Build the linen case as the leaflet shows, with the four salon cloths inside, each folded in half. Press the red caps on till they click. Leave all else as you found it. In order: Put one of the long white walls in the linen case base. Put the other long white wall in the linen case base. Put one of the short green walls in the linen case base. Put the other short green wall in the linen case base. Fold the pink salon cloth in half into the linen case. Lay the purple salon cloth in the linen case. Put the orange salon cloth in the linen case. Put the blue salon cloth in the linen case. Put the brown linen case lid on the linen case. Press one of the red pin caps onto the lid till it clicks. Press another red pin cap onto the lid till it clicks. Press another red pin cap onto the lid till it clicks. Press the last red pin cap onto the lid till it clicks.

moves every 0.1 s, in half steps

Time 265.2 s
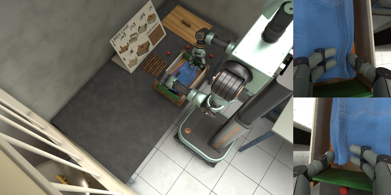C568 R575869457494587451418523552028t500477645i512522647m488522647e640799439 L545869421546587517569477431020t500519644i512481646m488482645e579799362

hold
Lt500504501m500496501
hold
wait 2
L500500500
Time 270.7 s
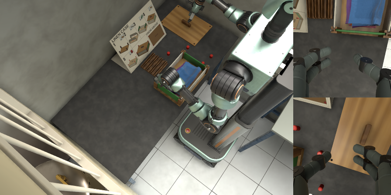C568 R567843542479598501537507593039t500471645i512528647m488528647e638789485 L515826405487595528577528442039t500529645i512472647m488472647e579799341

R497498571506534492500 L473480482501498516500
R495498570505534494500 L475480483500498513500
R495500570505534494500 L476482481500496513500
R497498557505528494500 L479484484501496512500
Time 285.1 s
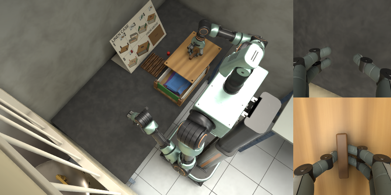C568 R566848467489598486423500564012t500486645i512515646m488515647e650803454 L472851356473592527575538446039t500529645i512472647m488472647e543827292

B502568503
B502564504
B502560503
B502552502
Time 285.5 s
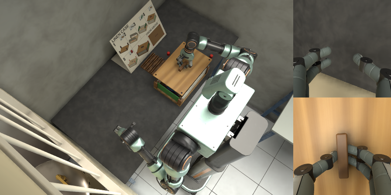C568 R551848448489598486422500563012t500486645i512515646m488515647e633803434 L458851337473592527576538446039t500529645i512472647m488472647e527827271

B501545502
B501534502
B501523501
B501512501
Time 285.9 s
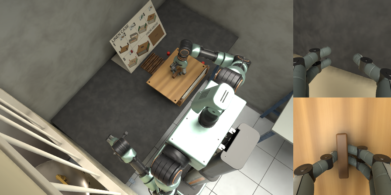C568 R540847436489598486422500562012t500486645i512515646m488515647e623803422 L448852324473592527576538447039t500529645i512472647m488472647e518827259

hold
hold
hold
hold
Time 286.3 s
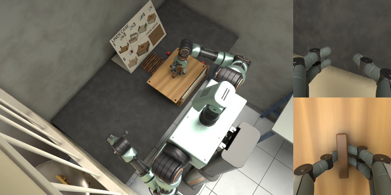C568 R541848436489598486422500562012t500486645i512515646m488515647e622803422 L448851325472592526576538447039t500529645i512472647m488472647e518827258

hold
hold
hold
hold
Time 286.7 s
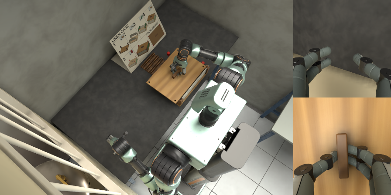C568 R540848436489598486422500562012t500486645i512515646m488515647e622803422 L448851324473592526576538447039t500529645i512472647m488472647e518827258

hold
R506498501
R513500505
R520502508502500501500
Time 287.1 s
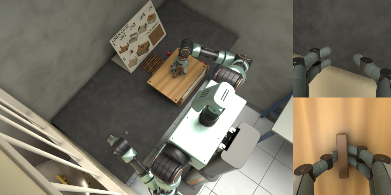C568 R542849437489598486422500562012t500486645i512515646m488515647e624801423 L448851324473592526576538447039t500529645i512472647m488472647e518827258

R525502513
R528504515502500501500
R530506516
R528506515502500501500
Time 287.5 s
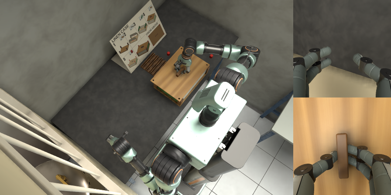C568 R548850440488598487422499562012t500486645i512515646m488515647e631788428 L448851324473592526576538447039t500529645i512472647m488472647e518827258

R525504513
R518506509
R512508504
R508508502
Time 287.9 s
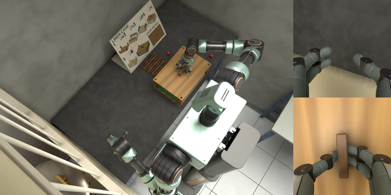C568 R551853442488598487422499562012t500486645i512515646m488515647e633779432 L448851324473592526576538447039t500529645i512472647m488472647e518827258

R506506501
hold
hold
hold
hold
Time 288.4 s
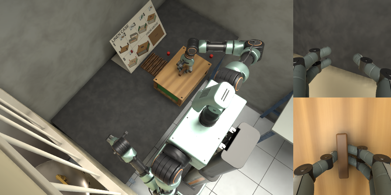C568 R551854443488598487422499562012t500486645i512515646m488515647e634779431 L448851324473592526576538447039t500529645i512472647m488472647e518827258

hold
R498494495
hold
hold
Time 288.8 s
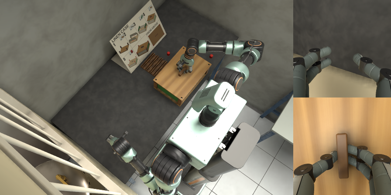C568 R551854442488598487422499562012t500486645i512515646m488515647e634780431 L448851324473592526576538447039t500529645i512472647m488472647e518827258

hold
R499498497
R501500498
R501504498
R501506498
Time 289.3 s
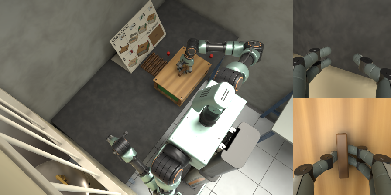C568 R551854443488598487422499562012t500486645i512515646m488515647e633781430 L448851324473592526576538447039t500529645i512472647m488472647e518827258

R500506496500502500500
R502506496
R501506498
R499506497
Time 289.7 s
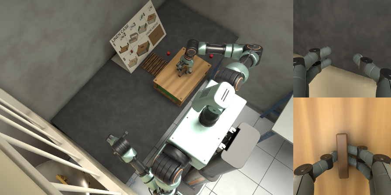C568 R551856442488598487422499563012t500486645i512515646m488515647e633785428 L448851324473592526576538447039t500529645i512472647m488472647e518827258

R499506497502500501500
R501506498
R501506498
R500504496
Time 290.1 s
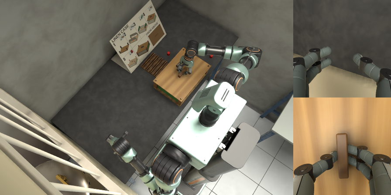C568 R551859443488598488422498563012t500486645i512515646m488515647e633788426 L448851324473592526576538447039t500529645i512472647m488472647e518827258

R500504496
R501502498
hold
hold
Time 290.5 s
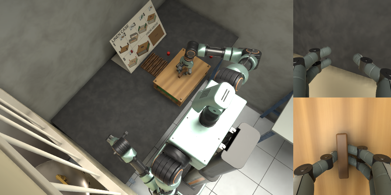C568 R551860442488599488422498563011t500486645i512515646m488515647e633790425 L448851324473592526576538447039t500529645i512472647m488472647e518827258

hold
R501502498t500518492i500484494m500483493
Rt500506497i500495498m500494498
Rt500499500i500501500m500501500
Rt500498500i500502500m500502500
Rt500497500i500503500m500503500
R501500498t500497500i500504500m500504500
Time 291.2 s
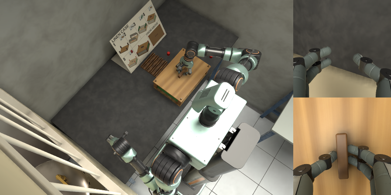C568 R551860442488599488422498563017t500483645i512518646m488517647e633790425 L448851324473592526576538447039t500529645i512472647m488472647e518827258

Rt500487500i500512500m500513500
Ri500509500m500515500
Rt500491500m500514499
Rm500509499
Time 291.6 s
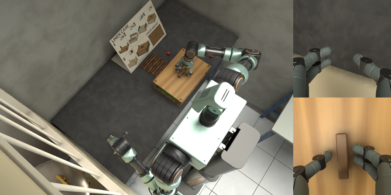C568 R551860442488599488422498563039t500472645i512527646m488530646e633790425 L448851324473592526576538447039t500529645i512472647m488472647e518827258

Ri500501500m500503500
Rm500497500
Rm500495501
hold
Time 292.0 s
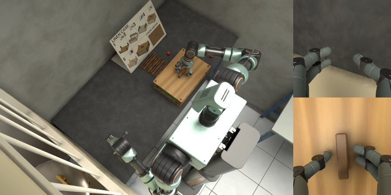C568 R551860443488599488422498563041t500471645i512528646m488531646e633790425 L448851324473592526576538447039t500529645i512472647m488472647e517827258

hold
R502490496m500498500
R502480496
R501466498
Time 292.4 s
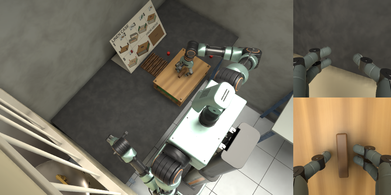C568 R551858442488598488422498563040t500471645i512528646m488528647e633788426 L448851324473592526576538447039t500529645i512472647m488472647e517827258

R499458502
R493464517501508498500
R486478536502516496500
R477490553503524495500
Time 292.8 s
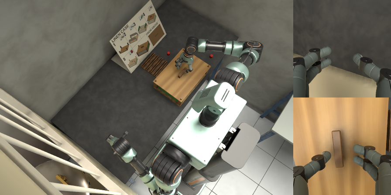C568 R550852445488599489425499566040t500471645i512528646m488528647e632783430 L448851324473592526576538447039t500529645i512472647m488472647e518827258

R473498565503528495500
R471500568503530495500
R470500570504530493500
R471500568504530493500
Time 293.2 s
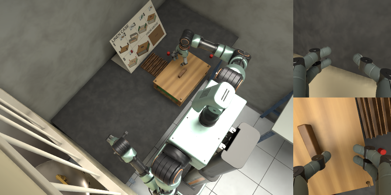C568 R544852461491599492441501581040t500471645i512528646m488528647e619799427 L448851324473592526576538447039t500529645i512472647m488472647e517827258

R471500568504530493500
R473500569504530493500
R471500568505530494500
R470502570505530494500
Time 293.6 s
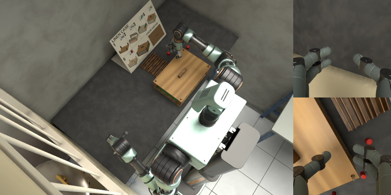C568 R538853473494600495457502590040t500471645i512528646m488528647e602806428 L448851324473592526576538447039t500529645i512472647m488472647e518827258

R471504568504530493500
R477514562504526493500
R481526553505524494500
R483534550505522496500
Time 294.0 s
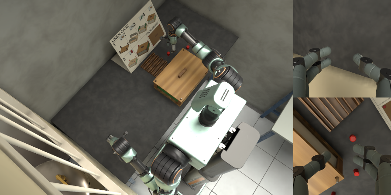C568 R532856489498600498478501598040t500471645i512528646m488528647e586806430 L448851324473592526576538447039t500529645i512472647m488472647e518827258

R487536543504518497500
R492544528504510497500
R497550510
R501552498
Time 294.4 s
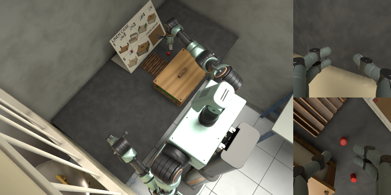C568 R530866495500600499487501599040t500471645i512528646m488528647e577805431 L448851324473592526576538447039t500529645i512472647m488472647e518827258

R502550496
R502542496
R501530498
R501514498
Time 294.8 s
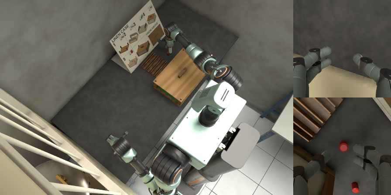C568 R530875495500600500486500599040t500471645i512528646m488528647e575806430 L448851324473592526576538447039t500529645i512472647m488472647e518827258

hold
hold
hold
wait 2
R502498501
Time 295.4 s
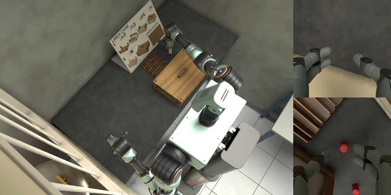C568 R530875495500600500486500599040t500471645i512528646m488528647e575806430 L448851324473592526576538447039t500529645i512472647m488472647e518827258

hold
hold
hold
R501502498
R501506498
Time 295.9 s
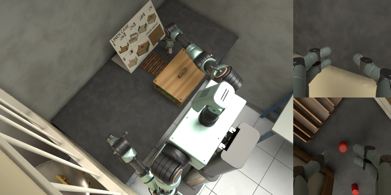C568 R530876495500600500486500599040t500471645i512528646m488528647e575805430 L448851324473592526576538447039t500529645i512472647m488472647e518827258

R500514496
R500518496500502500500
R502520496
R501518498
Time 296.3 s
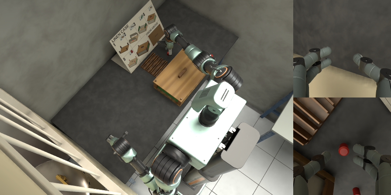C568 R530880495500600500487500599040t500471645i512528646m488528647e573805430 L448851324473592526576538447039t500529645i512472647m488472647e518827258

R501520498
R501520498
R501516498
R501512498
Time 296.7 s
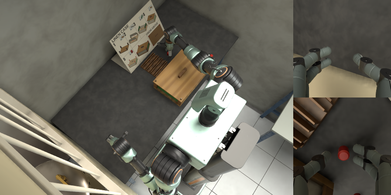C568 R530884495500600500487500599040t500471645i512528646m488528647e571805430 L448851324473592526576538447039t500529645i512472647m488472647e518827258

hold
hold
hold
Rt500505500i500495500m500495500
hold
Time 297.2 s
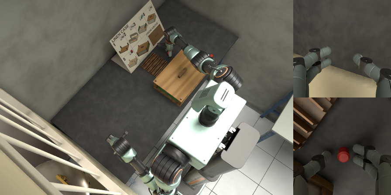C568 R530885495500600500487500599038t500472645i512527646m488527647e571805430 L448851324473592526576538447039t500529645i512472647m488472647e518827258

Rt500505500m500495500
Rt500505500i500495500m500495500
Rt500505500i500495500m500495500
Rt500505500m500495500
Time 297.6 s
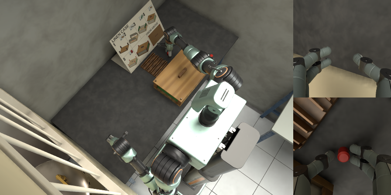C568 R530885495500600500487500599025t500478645i512521646m488521647e571805430 L448851324473592526576538447039t500529645i512472647m488472647e518827258

Rt500505500i500495500m500495500
Rt500505500i500495500m500495500
Rt500505500i500495500m500495500
Rt500505500i500495500m500495500
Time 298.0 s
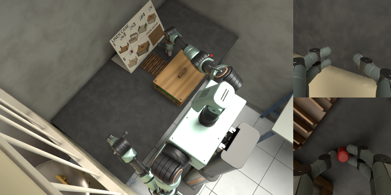C568 R530885495500600500487500599014t500484646i512515647m488516647e571805430 L448851324473592526576538447039t500529645i512472647m488472647e518827258

Rt500501500i500499500m500499500
Rt500510496i500493497m500492497
Rt500520490i500486494m500484493
Rt500526486i500480491m500479490
hold
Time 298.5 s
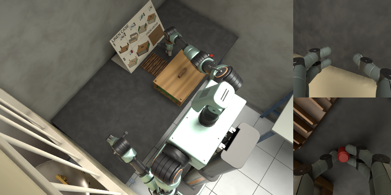C568 R530885495500600500487500599011t500486645i512514646m488515647e571805430 L448851324473592526576538447039t500529645i512472647m488472647e518827258

Rm500479490
Rm500479491
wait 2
R501490498
R501482498
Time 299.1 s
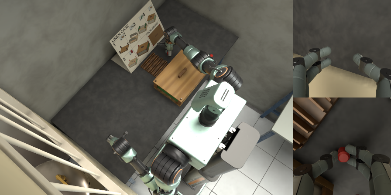C568 R530884495500600500487500599010t500486645i512514646m488514646e571805430 L448851324473592526576538447039t500529645i512472647m488472647e518827258

R501470498
R502460496
R504446497
R504434497
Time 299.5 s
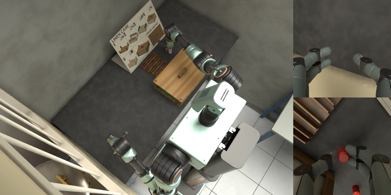C568 R531875495500600500487500599010t500486645i512514646m488514646e574806430 L448851324473592526576538447039t500529645i512472647m488472647e518827258

R505426498
R506426497
R506426497
R509428496
